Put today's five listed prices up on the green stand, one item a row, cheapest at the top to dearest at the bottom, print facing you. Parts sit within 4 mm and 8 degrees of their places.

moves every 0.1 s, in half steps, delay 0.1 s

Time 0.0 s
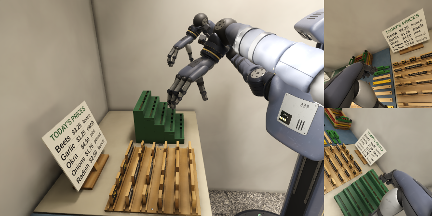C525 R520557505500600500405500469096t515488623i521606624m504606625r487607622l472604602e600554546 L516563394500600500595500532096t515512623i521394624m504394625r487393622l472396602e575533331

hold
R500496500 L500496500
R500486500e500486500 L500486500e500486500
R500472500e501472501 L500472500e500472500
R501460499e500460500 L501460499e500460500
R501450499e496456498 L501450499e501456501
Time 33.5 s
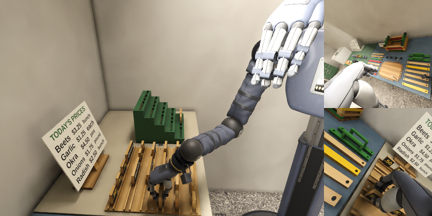C525 R491650381500600500400500508007t515536624i524559625m506558626r490540563l479539557e569615439 L548528340500600500572500570096t515512623i521394624m504394625r487393622l472396602e628499309

R501418501i499492497
R504406510r500500497l500500498
R509416538
R514440570e495500547
R521466591r500501498l500501498e510506571
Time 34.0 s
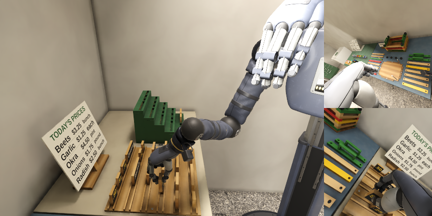C525 R492630384499600500400500508007t515536625i524558625m507558626r491540559l479539553e566614439 L548528340500600500572500570096t515512623i521394624m504394625r487393622l472396602e628499309

R523484602
R525494604
R525494604r499501498l500501499
R525494604
R525494604
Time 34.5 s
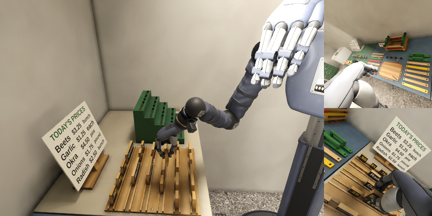C525 R498625411500600500400500508007t515536625i524558625m507558626r490541557l479540551e573615460 L548528341500600500572500570096t515512623i521394624m504394625r487393622l472396602e628499309

R523496602
R523496602r500502499l500501500
R525500604
R525502604
R523504602501500501500
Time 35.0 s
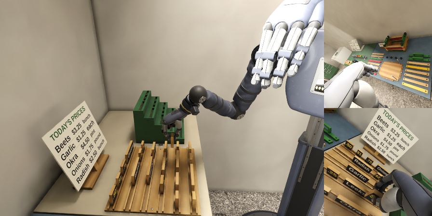C525 R505624439500600500400500508007t515536625i524558625m507558626r490543556l478542551e588612479 L548528340500600500572500570096t515512623i521394624m504394625r487393622l472396602e628499309

R523504602503500503500
R526506602504500507500
R526510602507502513500e593466536
R527512601508502517500e597460532
R527512601509502519500e597444540
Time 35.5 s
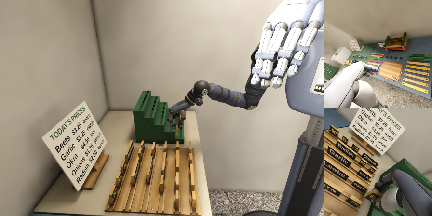C525 R512626467494600503400494508007t515536625i524558625m507558626r490543555l478542551e610605492 L548528340500600500572500570096t515512623i521394624m504394625r487393622l472396602e628499309

R527514601509502521500e593442530
R527516601509502521500e586450512
R527518601509502521500e575466492
R526516600509502519500e561470491
R526518600508502517500
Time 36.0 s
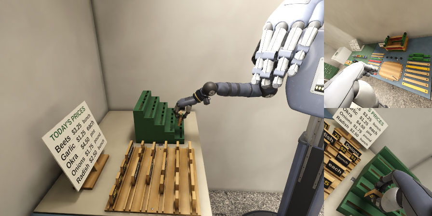C525 R519629495476596511403475508007t515536625i524558625m507558626r490543555l478542551e633592497 L548528340500600500572500570096t515512623i521394624m504394625r487393622l472396602e628499309

R523520597507500513500
R518528577504500507500
R510532551501500504500
R505522523
R503506506501502501500
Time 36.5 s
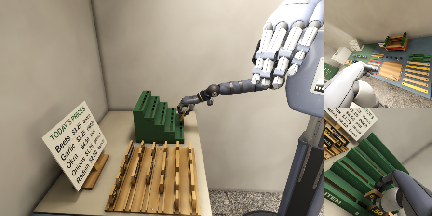C525 R524636517467593516406466507007t515536625i524558625m507558626r490543555l478542551e640582501 L548528341500600500572500570096t515512623i521394624m504394625r487393622l472396602e628499309

hold
hold
hold
hold
R500524500501498501500
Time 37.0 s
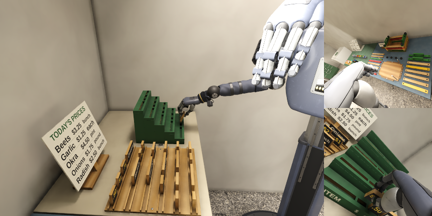C525 R524637518466593517407465507007t515536625i524558625m507558626r490543555l478542551e640582500 L548528340500600500572500570096t515512623i521394624m504394625r487393622l472396602e628499309

R501542499503496500500
R501538499
R501522499
R504512496
R507504493
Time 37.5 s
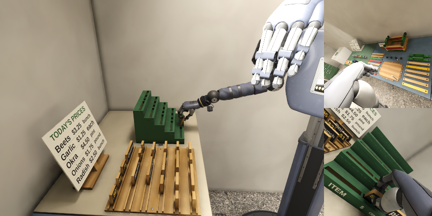C525 R524644518466592517407465505007t515536625i524558625m507558626r490543555l478542551e639585499 L548528340500600500572500570096t515512623i521394624m504394625r487393622l472396602e628499309

R502500493497500491500
R493500496493498481500
R487504504489498477500
R486510511485498476500e455464551
R486512514484498477500e452468546
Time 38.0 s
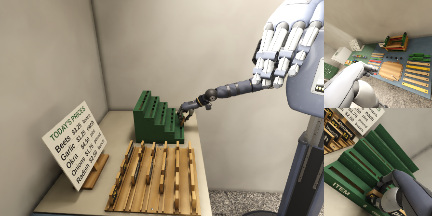C525 R524645517476596513403475506007t515536625i524558625m507558625r490543555l478542551e635581505 L548528340500600500572500570096t515512623i521394624m504394625r487393622l472396602e628499309

R487512512483498480500t503515495e455478534
R491510505489498488500
hold
hold
hold
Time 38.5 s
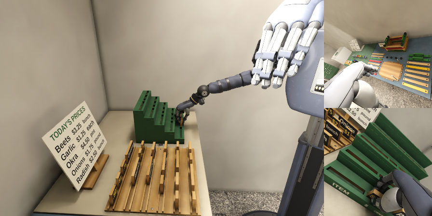C525 R522647519489599502401489506007t515536625i524558625m507558625r490543555l478542551e626576512 L548528340500600500572500570096t515512623i521394624m504394625r487393622l472396602e628499309

R503500500t501512496i499495498m499494498e503508494
Rt500504499i500498499m500498499e506514489
R503498500t500499500i500501500m500501500e506516489
R503492500t500497500i500502500m500502499e506514489
R501468499t500496500i500503500m500503499e512516486
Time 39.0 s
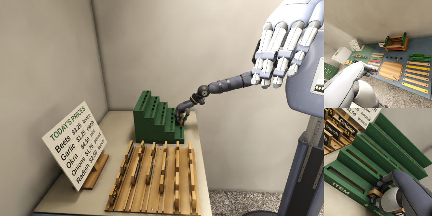C525 R522647519489599502401489506009t515536625i525560625m507559626r490543555l478542551e627578511 L548528340500600500572500570096t515512623i521394624m504394625r487393622l472396602e628499309

R500442492t500495500i500503500m500503500e516524476
R495436457i500503500m500503500r500498504l500498504e513536468
R492448422500500503500t500496500i499503500m500503500l500499503e509538466
R488474401501500504500m500503500r500498507l501498506e502546462
R485496392l500500503
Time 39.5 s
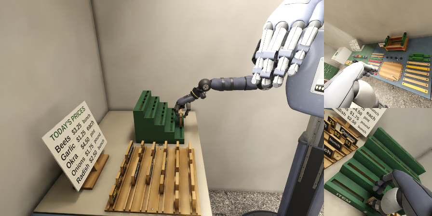C525 R521635510488599502401488506019t515530625i524564625m507564625r490542558l478541553e630586504 L548528341500600500572500570096t515512623i521394624m504394625r487393622l472396602e628499309

R484504388r500500502l500500503
R484506388499500499500r500500502l500500502
R487506388499500496500r500500502
R486504387497500494500e457534481
R484506388497500491500r500500502l501500501e440516507
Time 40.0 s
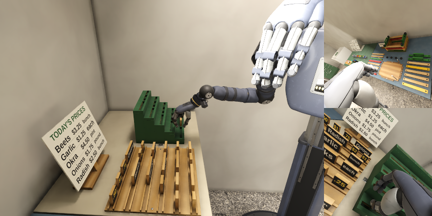C525 R517635481488599502401488507022t515528625i523565625m507566625r490541564l478540558e625601491 L548528340500600500572500570096t515512623i521394624m504394625r487393622l472396602e628499310

R486506389499500490500e434524494
R484506391499500490500r500499501e430540464
R484506388497500489500r500499501l500499501e429546446
R484508388499500490500e432542438
R485510392499500493500e442536434
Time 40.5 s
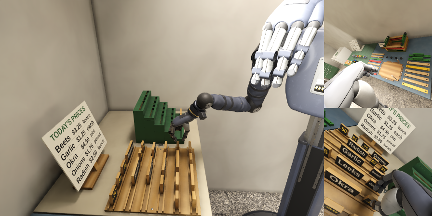C525 R513637450497600500400497507022t515528625i523565625m507566625r490540566l479540559e608610485 L548528341500600500572500570096t515512623i521394624m504394625r487393622l472396602e628499310

R489520413e463528444
R494526439e483518459
R498518469
hold
hold
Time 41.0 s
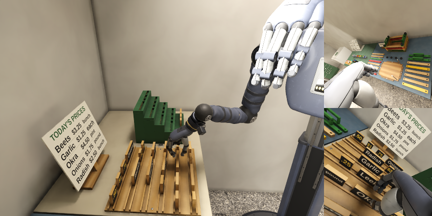C525 R510642430500600500400500507022t515528625i523565625m507566625r490540566l478539560e599616472 L548528340500600500572500570096t515512623i521394624m504394625r487393622l472396602e628499309

hold
R500526503
R500548503t500505500i500496500m500495500
R499546501t500506500e508498509
R500528500i500495500m500494500e498494516
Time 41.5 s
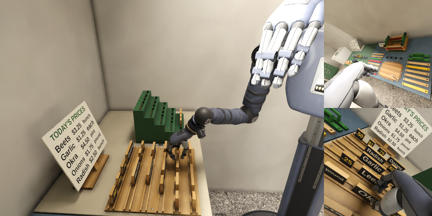C525 R510647430500600500400500507021t515529625i523565625m507565625r490540566l478539560e601616472 L548528340500600500572500570096t515512623i521394624m504394625r487393622l472396602e628499309

R500514500t500505500i500495500m500494500
Rt500505500i500495500m500494500
Rt500501500i500495500m500499500
Rt500504498i500499499m499498498
Rt501510496i499497498m499496497r500501498l501500498
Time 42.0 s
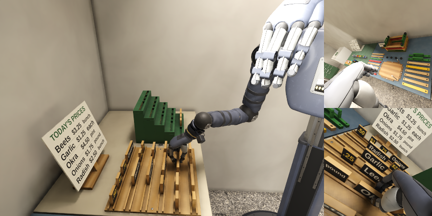C525 R510651430500600500400500507009t515534625i524558626m507558626r490540566l478539560e600615474 L548528340500600500572500570096t515512623i521394624m504394625r487393622l472396602e628499309

Rt501516495i499495498m499493497r500500497
R500494500t501516495i499494498l501501497
R500468500t501514495i499493498m500492497r500500497
R500436503r500500497l501500497
R501410507r500500497l500500498
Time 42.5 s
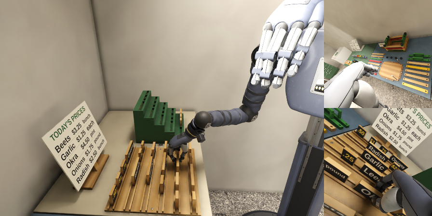C525 R510648430500600500400500507008t515536624i524559625m506558626r490540563l479540557e600615474 L548528340500600500572500570096t515512623i521394624m504394625r487393622l472396602e628499309

R502402517r500500497l500500498
R509426550r500500497l500500498
R516460587
R520488608r500501497l500501498
R522502612
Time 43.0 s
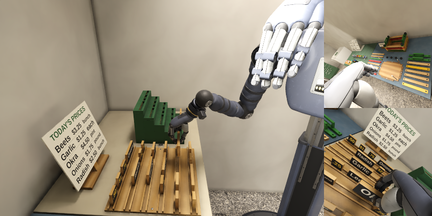C525 R512629441500600500400500507007t515536624i524558625m507558625r490540559l479540553e598612481 L548528340500600500572500570096t515512623i521394624m504394625r487393622l472396602e628499309

R522508612501500504500
R520508605503502509500e581456544
R518508585505502514500t502514496r499501499l500501499e576460530
R516506565505500517500e570462521
R513506557505500520500e563468511
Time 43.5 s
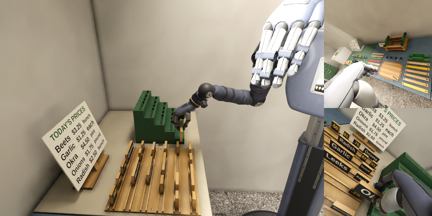C525 R517630469494600501400494508007t515536624i524558625m507558625r490541557l478541552e618602493 L548528340500600500572500570096t515512623i521394624m504394625r487393622l472396602e628499309

R514506558507502521500r500502499e564472500
R518510577506502527500e577466490
R522512592508502531500
R522522584508502526500
R514528561504500516500
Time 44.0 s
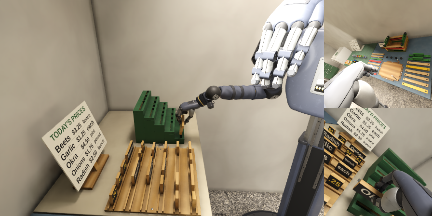C525 R521632489472596508404472507007t516536624i524558625m507558625r490543556l478542551e637592493 L548528340500600500572500570096t515512623i521394624m504394625r487393622l472396602e628499309

R505520531501500507500
R500508508
hold
hold
hold
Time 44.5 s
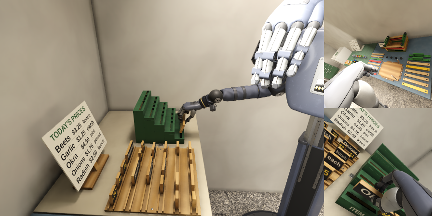C525 R523636497466593510407465507007t516536624i524558625m507558625r490543556l478542551e641589493 L548528340500600500572500570096t515512623i521394624m504394625r487393622l472396602e628499309

hold
R500522500501498499500
R499542501504498499500
R499538501503498500500
R501522499
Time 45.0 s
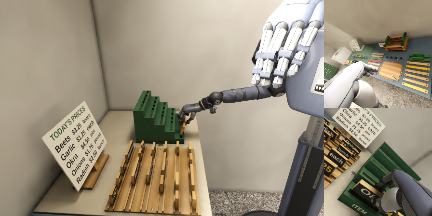C525 R523641497466593511406465506007t516536624i524558625m507558625r490543556l478542551e640591492 L548528340500600500572500570096t515512623i521394624m504394625r487393622l472396602e628499309

R506510494
R507504493500500497500
R502500493499500490500
R493502496496500482500
R486506500492498477500
